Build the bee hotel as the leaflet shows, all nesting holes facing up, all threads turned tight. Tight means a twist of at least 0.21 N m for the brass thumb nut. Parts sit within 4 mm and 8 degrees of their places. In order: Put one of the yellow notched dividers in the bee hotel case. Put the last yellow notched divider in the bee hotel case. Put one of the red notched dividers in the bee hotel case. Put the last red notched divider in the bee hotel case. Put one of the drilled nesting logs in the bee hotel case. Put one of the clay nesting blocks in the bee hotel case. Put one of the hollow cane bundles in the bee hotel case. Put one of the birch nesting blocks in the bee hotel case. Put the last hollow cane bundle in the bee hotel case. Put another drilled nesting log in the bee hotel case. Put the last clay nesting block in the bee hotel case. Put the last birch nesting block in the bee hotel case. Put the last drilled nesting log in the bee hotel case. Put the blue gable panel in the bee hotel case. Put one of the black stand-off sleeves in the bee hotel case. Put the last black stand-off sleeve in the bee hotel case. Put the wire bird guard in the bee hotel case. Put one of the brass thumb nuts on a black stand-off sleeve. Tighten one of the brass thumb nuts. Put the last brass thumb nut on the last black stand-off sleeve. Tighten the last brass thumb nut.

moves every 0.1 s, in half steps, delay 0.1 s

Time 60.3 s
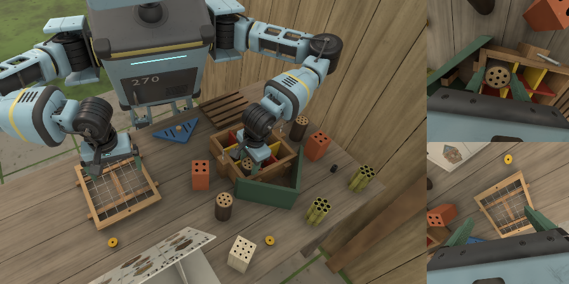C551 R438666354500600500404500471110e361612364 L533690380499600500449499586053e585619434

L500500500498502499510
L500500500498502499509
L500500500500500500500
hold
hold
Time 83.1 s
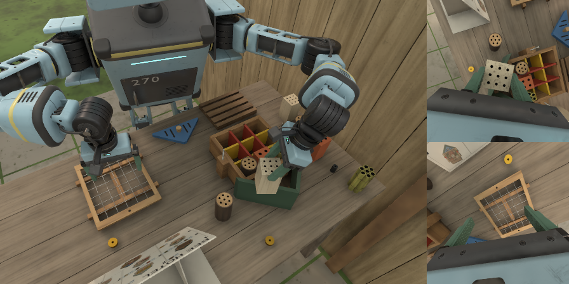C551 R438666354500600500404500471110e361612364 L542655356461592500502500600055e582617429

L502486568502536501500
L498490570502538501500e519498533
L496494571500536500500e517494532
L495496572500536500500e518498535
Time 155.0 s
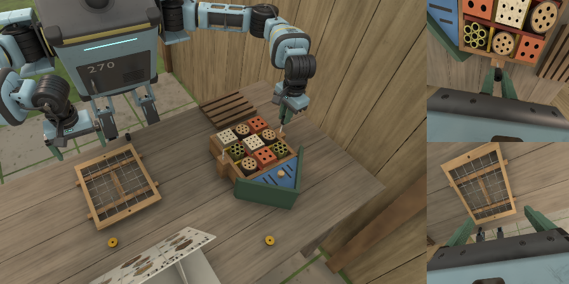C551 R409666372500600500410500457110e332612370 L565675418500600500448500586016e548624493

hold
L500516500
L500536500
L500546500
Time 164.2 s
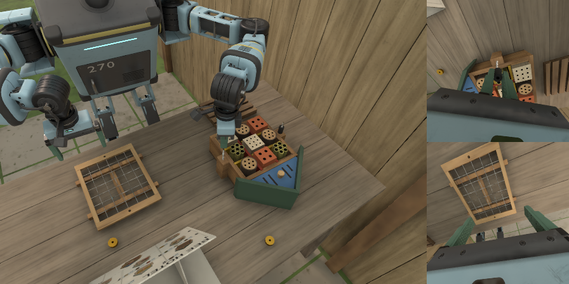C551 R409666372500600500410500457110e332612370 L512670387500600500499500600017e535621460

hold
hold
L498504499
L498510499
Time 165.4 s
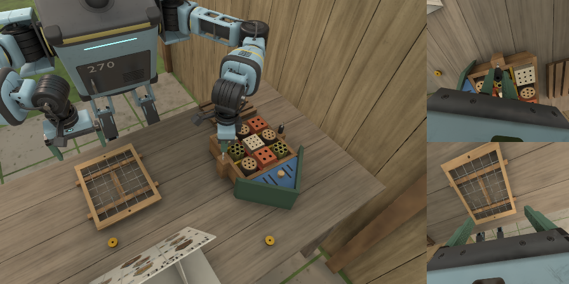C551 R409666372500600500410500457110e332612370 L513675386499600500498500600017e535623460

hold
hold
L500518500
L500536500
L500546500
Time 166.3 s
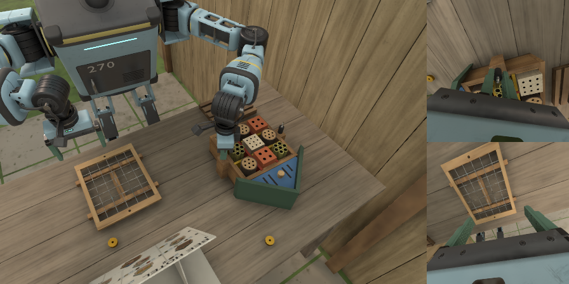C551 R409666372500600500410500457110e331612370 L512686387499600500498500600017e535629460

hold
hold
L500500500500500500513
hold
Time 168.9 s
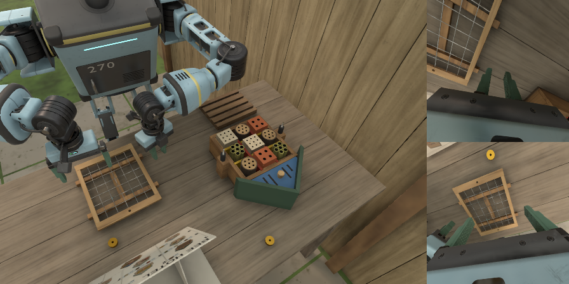C551 R417666355500600500410500457110e341614368 L456693391500600501571500570027e516632439

L427532506500526500500
L447524505500520500500
L473512502
hold
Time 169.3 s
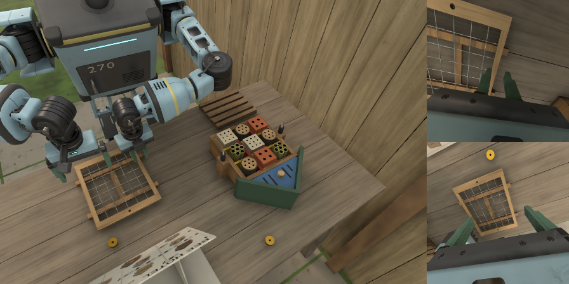C551 R417666355500600500410500457110e341614368 L440700393500600501584500554027e505636433

L500500500499500502500
hold
L500502500
L501518498
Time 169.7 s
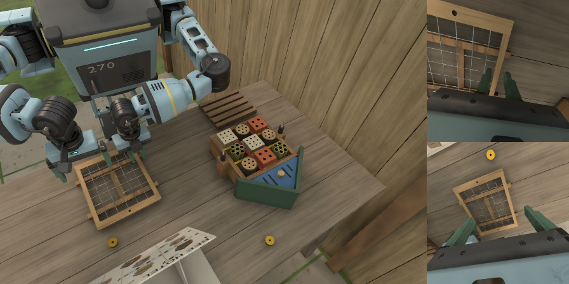C551 R417666355500600500410500457110e341614368 L439701393499600500585500553027e505637432

L501534498
L501538498502500501500
L500534500
L500520500
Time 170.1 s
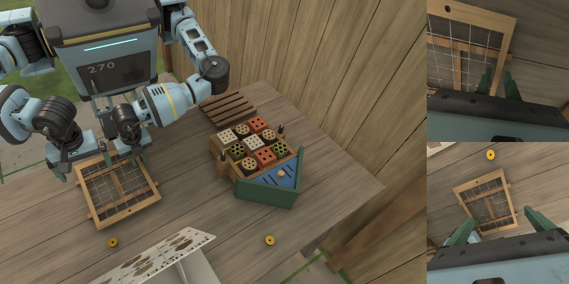C551 R417666355500600500410500457110e341614368 L439707393499600501585501553027e504640433

L500506500
hold
L500500500500500500473
hold
hold
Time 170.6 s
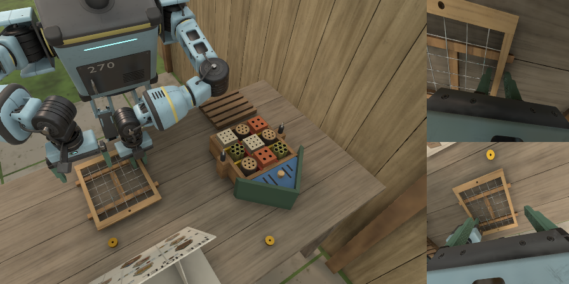C551 R417666355500600500410500457110e341614368 L439709393499600501585501553026e504642433

hold
hold
hold
L502474501500494500500
L503446502500488500500e508464498
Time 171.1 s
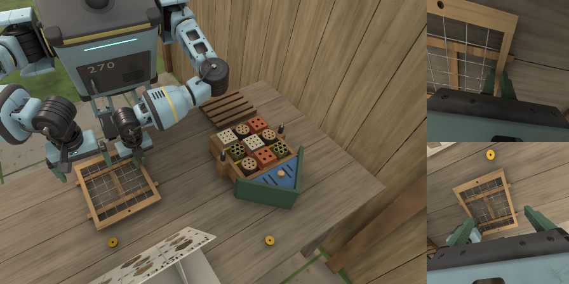C551 R417666355500600500410500457110e341614368 L439709393499600501585501553013e504642433

Re499490502 L507426507498478499500
L513420513500468500500
L525424520499464502500
L535434527499464502500
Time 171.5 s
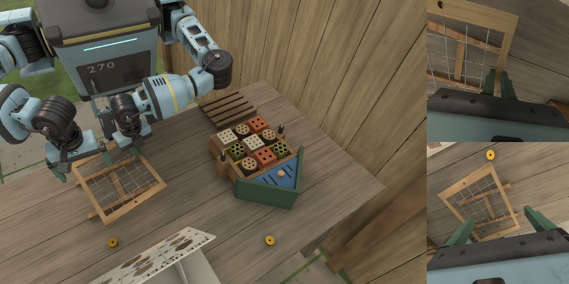C551 R417665355500600500410500457110e341612368 L441695394499600501575500566013e507633433

L545440533500462500500
L552448542500462500500
L560456547500464500500
L567462552500464500500
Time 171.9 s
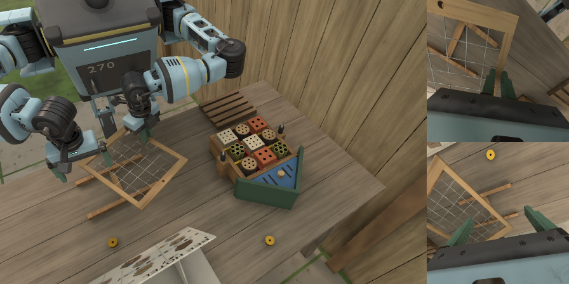C551 R417666355500600500410500457110e341612368 L450681401499600500553501585013e517627440

L574468551500464500500e563480566
L577472546500464500500e561480572
L579476540502464501500e556484576
L582480535500462500500
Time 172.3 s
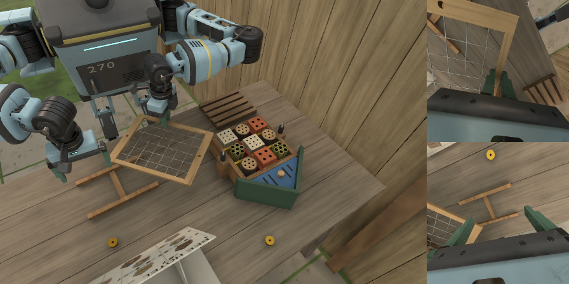C551 R417666355500600500410500457110e341612368 L466674412499600500527501596013e531623454

R500500500 L586484528500462500500
L588488522500464500500
L591490513500464500500
L595494508501464498500
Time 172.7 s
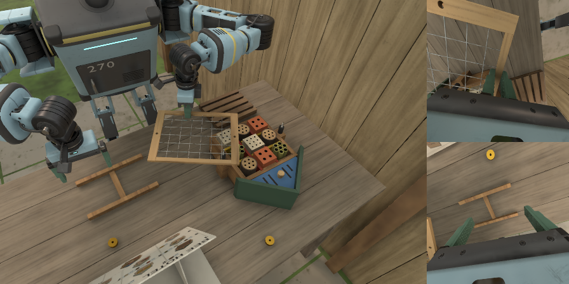C551 R417666355500600500410500457110e341612368 L482671418498600500502500600013e541622472

L595498503501462498500
L593502499500462500500
L589508497498464499500e512502545
L580514496498466499500e508500536
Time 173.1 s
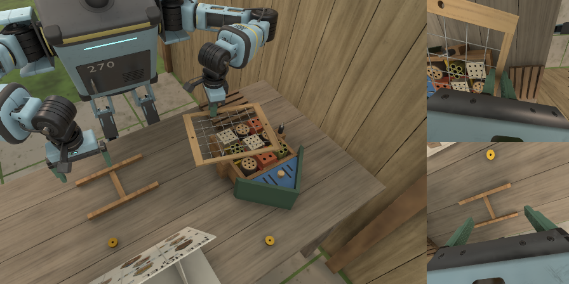C551 R417666355500600500410500457110e341612368 L503670420498600501474499597013e546623485

L556518497498472499500
L533520500499478497500
L514516500501488498500
hold
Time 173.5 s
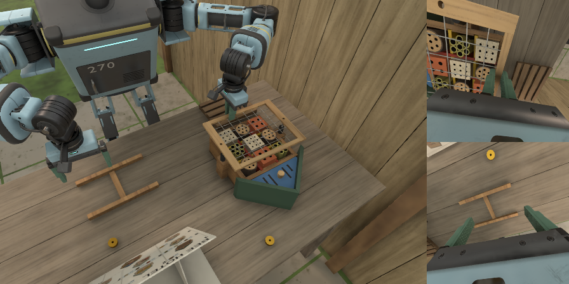C551 R417665355500600500410500457110e341613368 L519674419499600500450499587013e547624491

hold
L500498500
L500498500498500499500
hold
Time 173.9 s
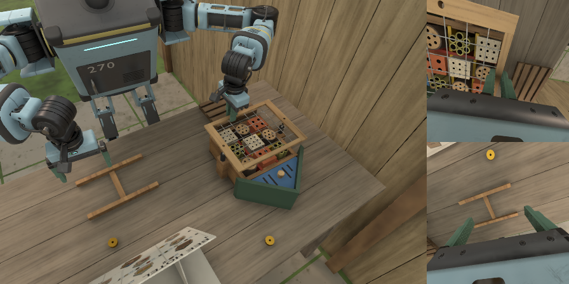C551 R417666355500600500410500457110e341613368 L519675419499600501449499586013e547625491

L500502500
L500506500
L500508500498500499500
L502508501
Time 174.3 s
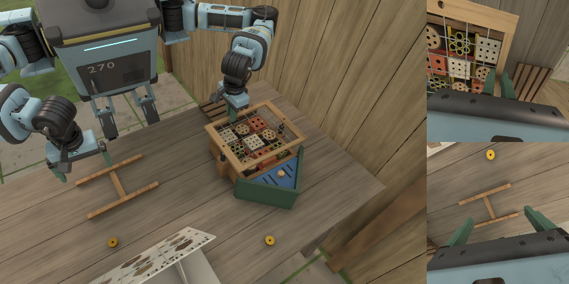C551 R417666355500600500410500457110e341613368 L519676419499600500449499586013e547625491

L502510501
L500510500
L500510500
L500510500
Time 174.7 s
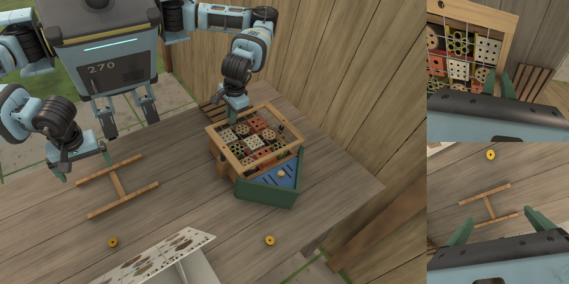C551 R417666355500600500410500457110e341613368 L519678419499600500449500586013e547626491

L500512500
L500510500
L500510500
L500510500
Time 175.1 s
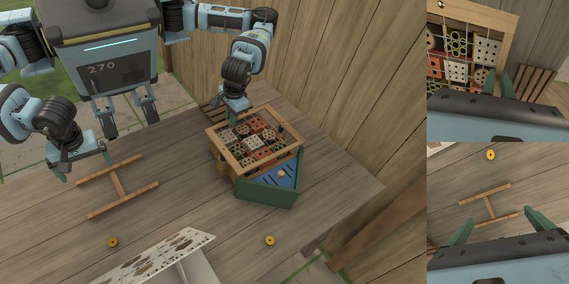C551 R417666355500600500410500457110e341613368 L519680419499600500449500586013e547627491

L500510500
L500510500
L500510500
L500510500
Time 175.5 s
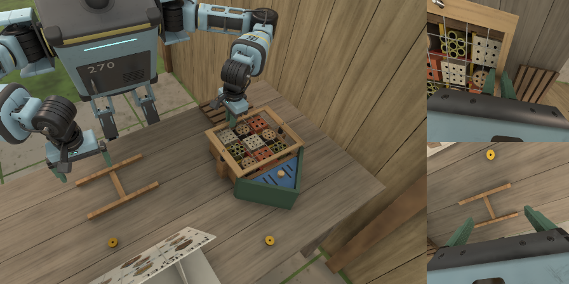C551 R417666355500600500410500457110e341613368 L519683420499600500449500586013e547628491

L500506500
L500502500
hold
hold
L500500500499502502513
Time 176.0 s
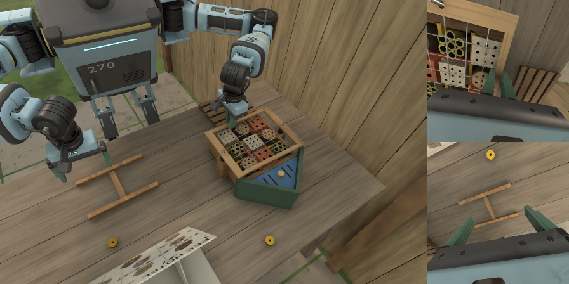C551 R417666355500600500410500457110e341613368 L519684420499600500449500586013e547628491

hold
L500500500500500500500
hold
hold
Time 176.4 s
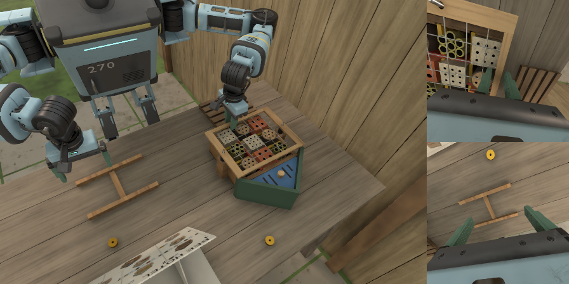C551 R417666355500600500410500457110e341613368 L519684420499600499449500586026e547628492

hold
R509522482500490500491 L500476500
R518546460500480500477 L497450501
R524566444500472500500 L482434503
R527576434500468500481 L465430506501500498500e498468489
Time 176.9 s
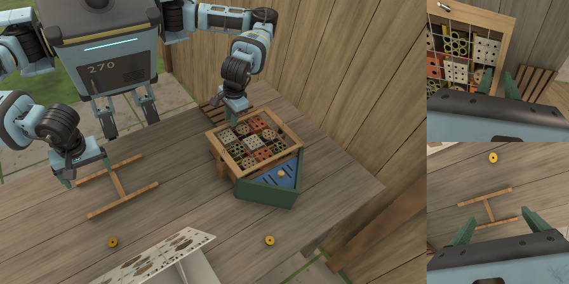C551 R419670351500600500413500450092e344615368 L519679420499600499449500586026e547627492

R529580431500466500500 L457444508
R529580431498466499486 L460464510
R531582432498466499500 L477484507
R530578434498468499492
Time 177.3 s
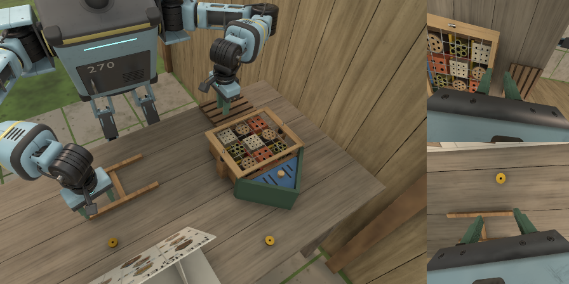C551 R424685338499600500426500432066e355625367 L512667421500600499449501586026e547621489

R526566443498472499500e565534510
R519546458498480499500 L500500500
R509522478498490499500
R502508494
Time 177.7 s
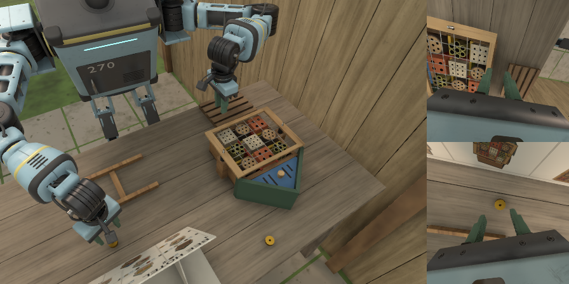C551 R430702324500600500444500417052e368633368 L510666421500600500449500586026e547621488

hold
R500500500500500500500
hold
hold
